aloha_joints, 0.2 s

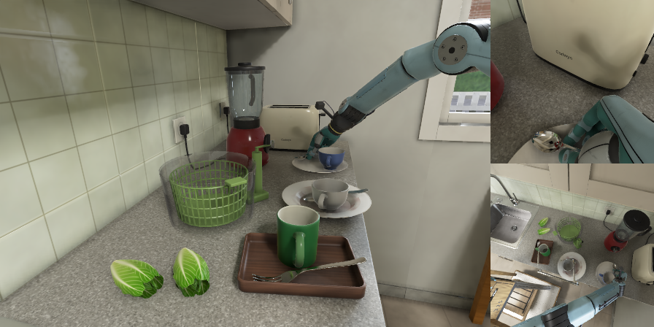R joints -43 67 -5 57 43 24 2, 804 568 31, -32 45 -84, 93 33 -18, 0, tips 15 37 124, 16 54 126, 6 43 72, -10 40 63, -22 39 57. Torso joints 715. Camera -268 469 370, 90 30 -33, 31 -95 -3
[-0.750, 1.174, -0.082, 0.986, 0.750, 0.418, 0.030, 0.00, 0.015, 0.037, 0.124, 0.016, 0.054, 0.126, 0.006, 0.043, 0.072, -0.010, 0.040, 0.063, -0.022, 0.039, 0.057, 0.715]

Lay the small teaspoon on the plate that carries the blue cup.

[-0.750, 1.174, -0.082, 0.986, 0.750, 0.418, 0.030, 0.08, 0.015, 0.030, 0.125, 0.016, 0.061, 0.126, 0.006, 0.043, 0.073, -0.010, 0.040, 0.065, -0.022, 0.039, 0.059, 0.715]
